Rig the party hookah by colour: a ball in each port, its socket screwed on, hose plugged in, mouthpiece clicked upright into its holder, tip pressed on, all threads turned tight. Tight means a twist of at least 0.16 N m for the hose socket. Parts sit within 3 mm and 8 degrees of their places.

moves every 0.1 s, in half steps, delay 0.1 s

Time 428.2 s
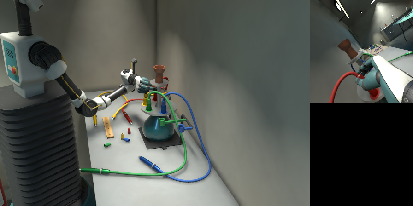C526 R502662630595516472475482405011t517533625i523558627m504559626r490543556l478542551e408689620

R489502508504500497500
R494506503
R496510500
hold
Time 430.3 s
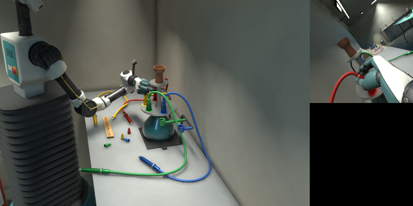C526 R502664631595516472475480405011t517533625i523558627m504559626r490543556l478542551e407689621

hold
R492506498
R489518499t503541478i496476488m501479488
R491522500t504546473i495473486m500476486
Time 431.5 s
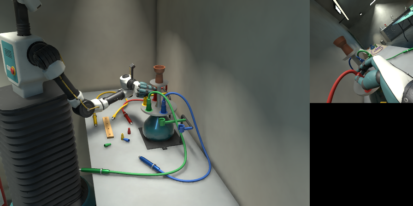C526 R500668632595511471474481405010t522537624i526562627m508562627r490543556l478542551e406690621

R502532496
R502520496
R502504496
R502490496
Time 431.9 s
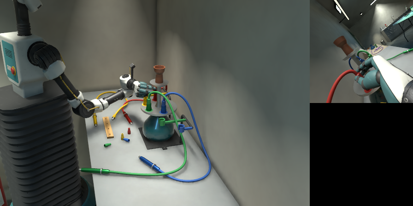C526 R500668632595513472474480405009t522536624i527560627m506561627r490543556l478542551e405690620

R502480496
R502480496
hold
hold
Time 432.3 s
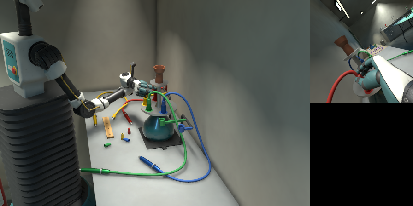C526 R500667631595516472475480405009t519534625i525557626m505559627r490543556l478542551e405690620

Rt503547473i493474487m499474484
R501486498t501536483i495482492m500483490r500499502l500499501
R501488498t498510496i498500498m501499496r500498506l501498505
R501490498t497491499i500514499m501511498l500499506
R497492501t497488499i501516499m501513499l501498507
R489494503t497488499i500514499m500514500r500500502
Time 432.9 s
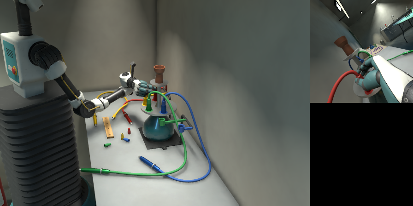C526 R500667631595516472475481405014t517532624i524560626m506561624r490541561l478540555e405690620

R469494509t499493500i499505500m500506501r500500502
R452486514t500499500i499500500m500501500r500500502
R451464515r500500502l500500501
R460444513r500500502
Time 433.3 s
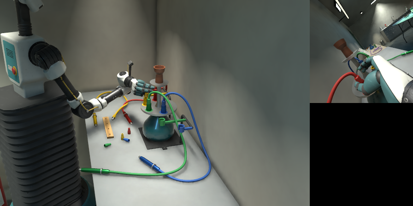C526 R495666633595516472475481405037t515521624i524573625m506573625r490541563l479539559e402691621

R477434506i500499500m500499500r500500502
R490442502
R496462498
R496484498
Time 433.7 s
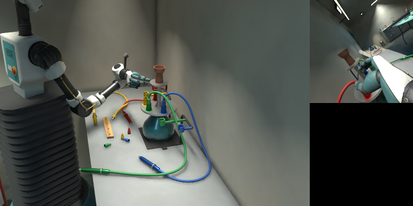C526 R490654634595516472475481405035t515522624i524571625m507572625r490541566l478539560e401691625

hold
R497496501
hold
R497496501 B497498503
B491494509
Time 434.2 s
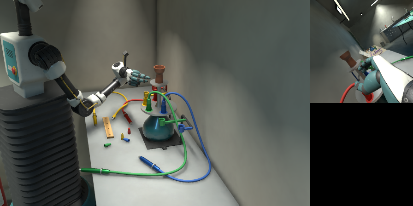C526 R490652634595516472475481405034t515522624i524571625m507571625r490541566l478539560e402690626

B484490517
B478486523
B472482529
B467479534
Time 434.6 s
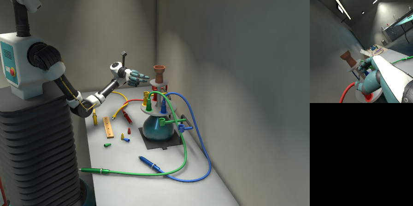C526 R488652634596516476479481404034t515522624i524571625m507571625r490541566l478539560e401690621

B463476539
B460473542
B457471546
B455470547
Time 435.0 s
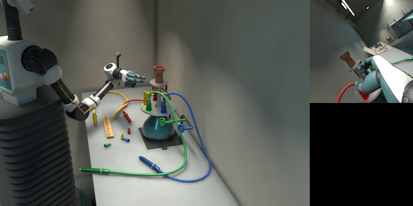C526 R484652633598516487490481402034t515522624i524571625m507571625r490541566l478539560e398690610

B454469549
B454469549
B454469549
B456470547
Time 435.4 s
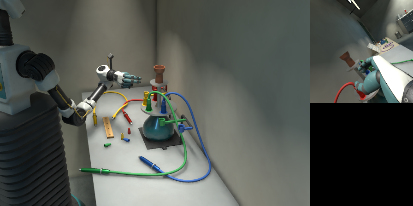C526 R478652631599516501504481402034t515522624i524571625m507571625r490541566l478539560e397690597

B459472543
B462475540
B466478536
B471481530
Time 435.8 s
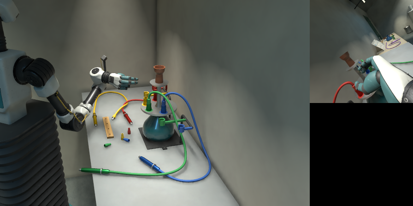C526 R474652628598516514517481403034t515522624i524571625m507571625r490541566l478539560e398690584

B477485524
B483489518
B489493512
B495497506
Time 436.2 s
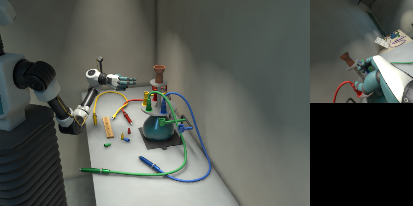C526 R471652626596516522524481405034t515522624i524571625m507571625r490541566l478539560e398690577

hold
hold
hold
hold
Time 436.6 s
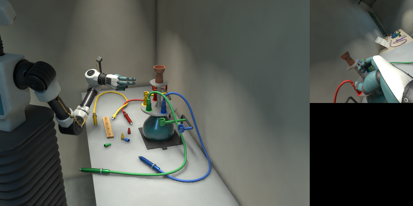C526 R471652627596516523525481405034t515522624i524571625m507571625r490541566l478539560e399690576

hold
hold
hold
hold
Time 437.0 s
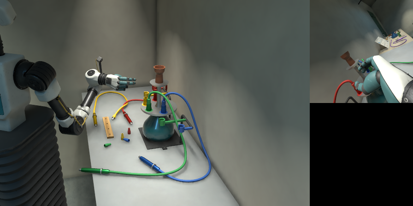C526 R471652627596516523525481405034t515522624i524571625m507571625r490541566l478539560e399690576

R504514509487496516500
R512532520473494531500
R516540526466492536500
R514542525465490538500
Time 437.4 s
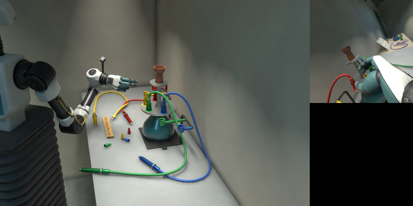C526 R473658630592532522531473409034t515522624i524571625m507571625r490541566l478539560e399690577

R510542523466486539500
R508540524466486539500
R503540524466484536500
R501540525466482536500
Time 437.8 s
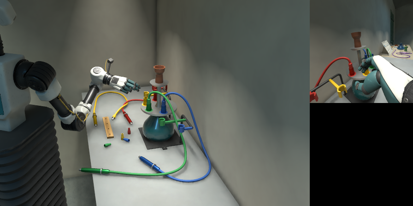C526 R475669635577561518549462421034t515522624i524571625m507571625r490541566l478539560e400688581

R499540524466480536500
R495538522466478536500
R493536523467476537500
R491534522468476535500
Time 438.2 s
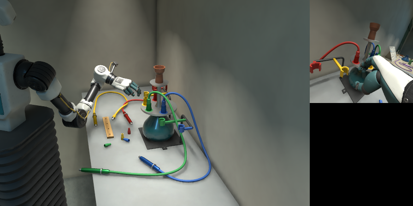C526 R474679640556583510570460440034t515522624i524571625m507571625r490541566l478539560e401686584

R487532520469474534500
R485532519469472534500
R484530519470470532500
R483526520472468533500
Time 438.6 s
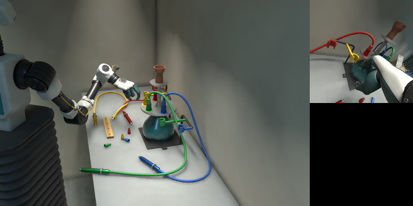C526 R471687644532595498588469464034t515522624i524571625m507571625r490541566l478539560e402683588

R479526519472468533500
R479522519473466531500
R477522518475466530500
R478520516475464530500
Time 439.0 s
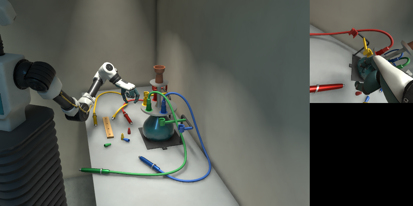C526 R466693648512598483599486492034t515522624i524571625m507571625r490541566l478539560e403680591

R477518515475462530500
R477516515478462529500
R474512516481460528500
R473512513481460528500
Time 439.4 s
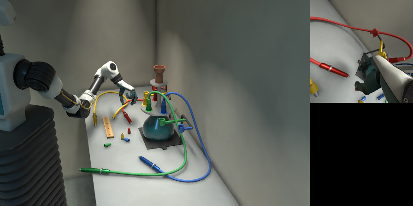C526 R461698651498595467598509520034t515522624i524571625m507571625r490541566l478539560e404678595

R473510513482458527500
R475508514484458528500
R475506514486456527500
R476504512486456527500
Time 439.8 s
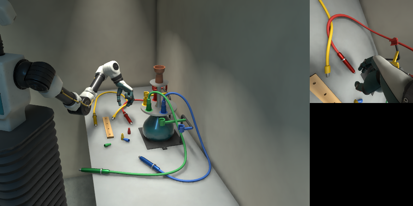C526 R456700654491588453583532545034t515522624i524571625m507571625r490541566l478539560e405675598

R474502511489454526500
R473500513490454524500
R474500511492454525500
R474500511492454525500
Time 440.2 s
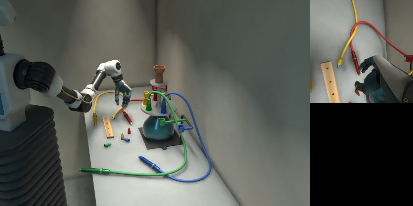C526 R451701656493582443556550565034t515522624i524571625m507571625r490541566l478539560e406672601

R476498512494454524500
R475496514496454525500
R475494514499452524500
R476494512500452522500
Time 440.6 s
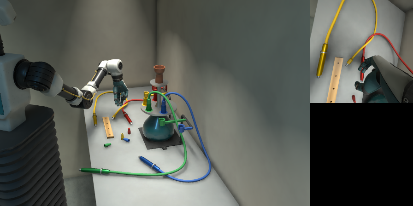C526 R446701659499579438522561577034t515522624i524571625m507571625r490541566l478539560e406669603

R478496511502452521500
R481498510504452522500
R486504506504452522500
R488506505507452522500
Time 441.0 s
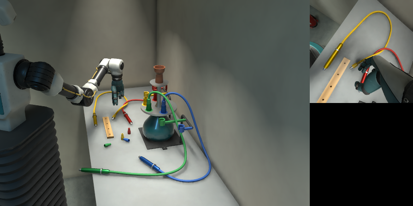C526 R443702662508580441483560578034t515522624i524571625m507571625r490541566l478539560e407666605

R494510503509454522500
R497514501509452522500
R501518498511452522500
R502520496513454523500
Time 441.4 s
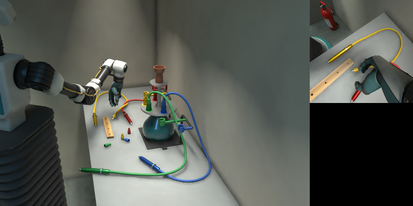C526 R442705663515585449448550569034t515522624i524571625m507571625r490541566l478539560e410664606

R504520497518456523500
R503518499520456522500
R500518500522458523500
R502514501525458522500
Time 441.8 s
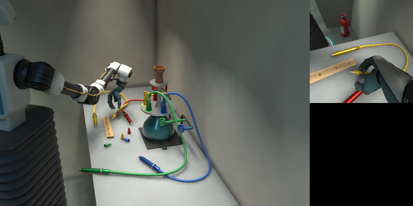C526 R443710663514593465421532552034t515522624i524571625m507571625r490541566l478539560e415663604

R502512501527460521500
R500512500530462520500
R499510502530464520500
R498506504529468517500
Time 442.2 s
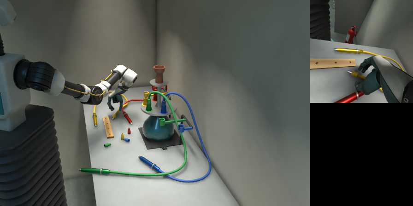C526 R443714665506599488405509531034t515522624i524571625m507571625r490541566l478539560e419662602

R496500503520482510500
R496498498507494504500
hold
R498496499500500500500
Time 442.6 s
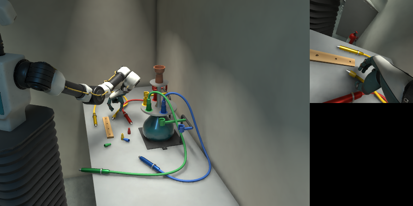C526 R443715666500600500402500520034t515522624i524571625m507571625r490541566l478539560e422662601

hold
hold
R475478510488512496500
R452458523475524492500
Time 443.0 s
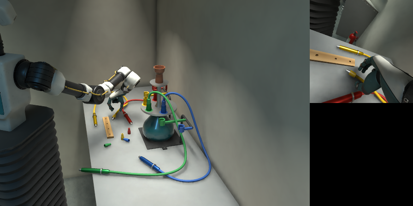C526 R443715666500600499402500521034t515522624i524571625m507571625r490541566l478539560e422661601

R437446530470532489500
R439444527468536488500
R452454518471540487500
R468468510472542485500
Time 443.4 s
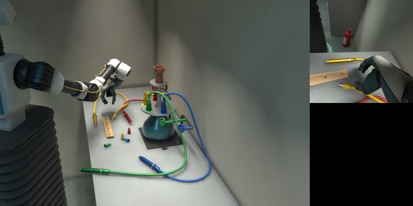C526 R431705671505597477410515542034t515522624i524571625m507571625r490541566l478539560e414660607

R480482499472542485500
R490492493473542486500
R499502488474542484500
R504508484477544484500
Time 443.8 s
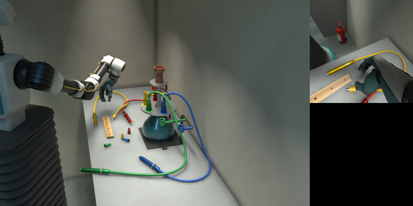C526 R428702671504590456429534562034t515522624i524571625m507571625r490541566l478539560e409659610

R507510481477544484500
R510512480480544483500
R509512482480544483500
R509512482482544482500
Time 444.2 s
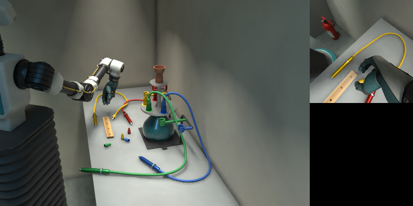C526 R430705666498581442457552574034t515522624i524571625m507571625r490541566l478539560e407661609

R510510485483544480500
R510510485483546480500
R510510485485546481500
R510510485486544479500
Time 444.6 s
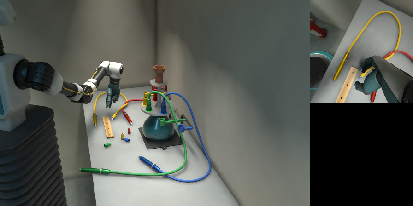C526 R433707663487574434490565575034t515522624i524571625m507571625r490541566l478539560e406663608

R509510487489544478500
R508508488490540479500
R505502491495524488500
hold
